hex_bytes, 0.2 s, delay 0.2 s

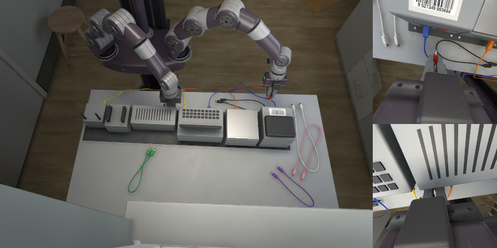R -91 1094 588, 0 100 1, -100 0 6, 10. L 377 1045 617, 3 98 -21, -100 4 5, 10. Base. Camera 1139, -2 91 41, 100 2 0

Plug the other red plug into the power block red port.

81980B7FF800800800F0B7FB8017FD800800800F0A800800800
